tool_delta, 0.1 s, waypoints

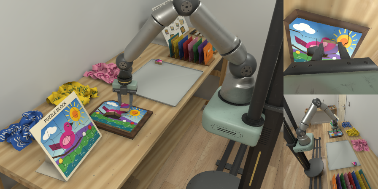R -70 783 1160, 0 100 0, 99 0 -13, 42. Base. Camera 1651, 1 53 85, 100 -1 0

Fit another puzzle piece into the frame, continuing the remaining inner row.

R470471506500500524496 B500501500
